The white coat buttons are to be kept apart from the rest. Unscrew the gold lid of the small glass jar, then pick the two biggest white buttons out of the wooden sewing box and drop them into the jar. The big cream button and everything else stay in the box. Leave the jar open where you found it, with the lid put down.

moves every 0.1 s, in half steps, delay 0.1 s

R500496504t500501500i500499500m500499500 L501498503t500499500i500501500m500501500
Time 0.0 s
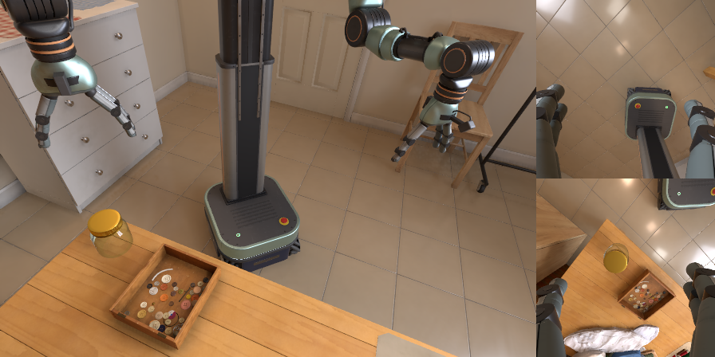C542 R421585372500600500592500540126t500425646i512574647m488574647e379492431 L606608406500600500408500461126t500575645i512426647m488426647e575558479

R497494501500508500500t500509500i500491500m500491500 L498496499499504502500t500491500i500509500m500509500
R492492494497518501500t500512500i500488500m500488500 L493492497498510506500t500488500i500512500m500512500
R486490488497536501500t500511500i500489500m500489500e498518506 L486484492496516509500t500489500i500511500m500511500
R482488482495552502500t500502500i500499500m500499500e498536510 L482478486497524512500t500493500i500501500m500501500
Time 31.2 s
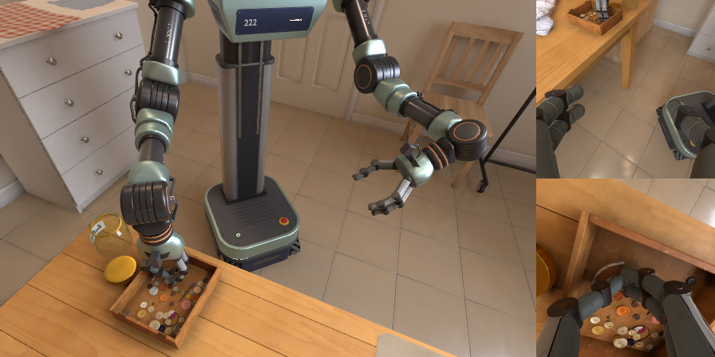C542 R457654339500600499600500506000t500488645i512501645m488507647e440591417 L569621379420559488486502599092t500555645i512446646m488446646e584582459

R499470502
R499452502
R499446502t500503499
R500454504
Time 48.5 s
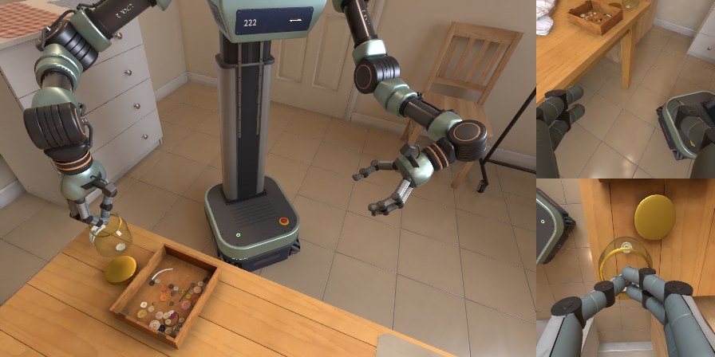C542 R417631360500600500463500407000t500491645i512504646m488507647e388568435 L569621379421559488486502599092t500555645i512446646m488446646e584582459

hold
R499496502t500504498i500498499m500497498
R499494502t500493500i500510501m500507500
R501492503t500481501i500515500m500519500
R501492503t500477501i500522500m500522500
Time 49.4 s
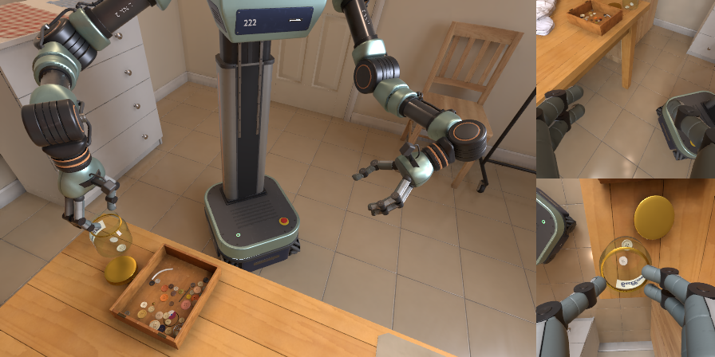C542 R418629360500600500463500407043t500469645i512528646m488530646e387566434 L569621379420559488486502599092t500555645i512446646m488446646e584582459

R521438511
R540428519
R555428529
R561438536
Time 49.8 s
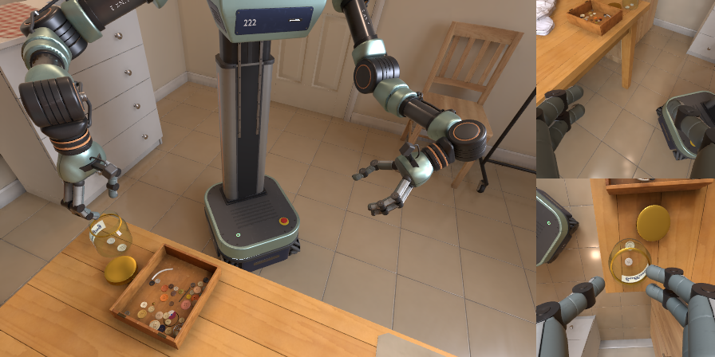C542 R423617362500600500463500407045t500468645i512530646m488530646e384558432 L568621379420559488486502599092t500555645i512446646m488446646e584582459

R553452535
R538466529
R518482518
hold
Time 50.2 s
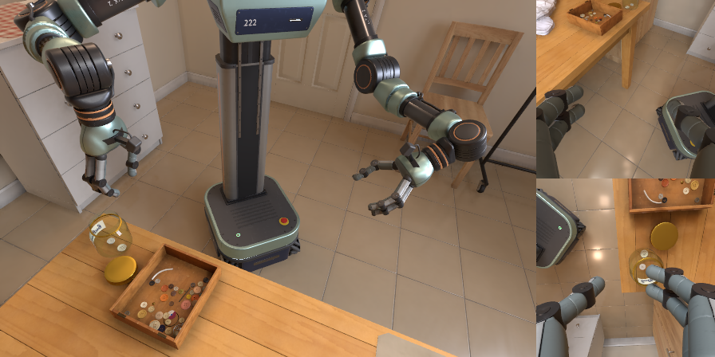C542 R433608368500600500463500407045t500468645i512530646m488530646e384557431 L569621379420559488486502599092t500555645i512446646m488446646e584582459

hold
hold
hold
hold
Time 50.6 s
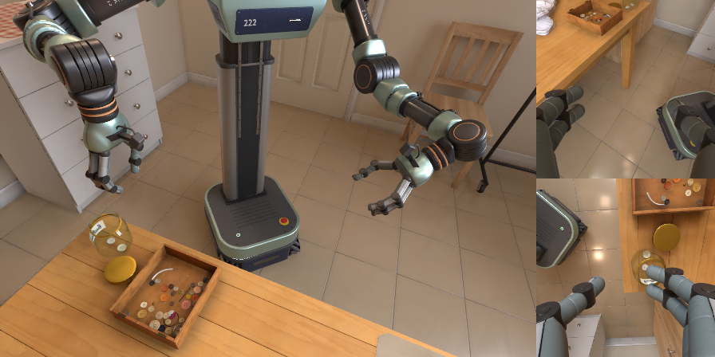C542 R433608368500600500463500407045t500468645i512530646m488530646e384557431 L569621379421559488486502599092t500555645i512446646m488446646e584582459

hold
hold
hold
hold
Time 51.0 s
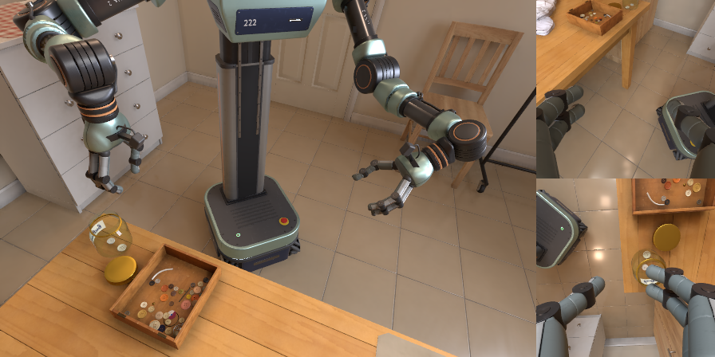C542 R433608368500600500463500407045t500468645i512530646m488530646e384557431 L569621379420559488486502599092t500555645i512446646m488446646e584582459

hold
hold
hold
hold
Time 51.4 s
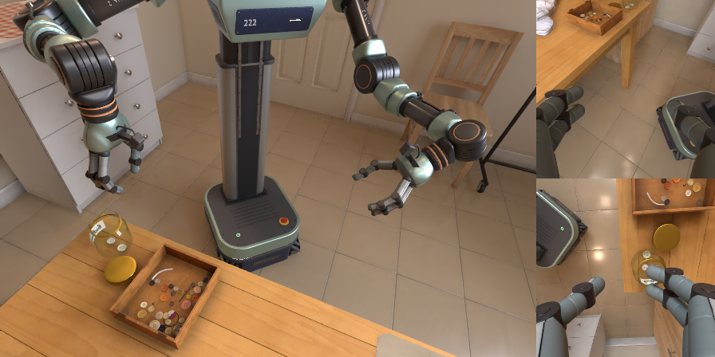C542 R433608368500600500463500407045t500468645i512530646m488530646e384557431 L569621379420559488486502599092t500555645i512446646m488446646e584582459

done
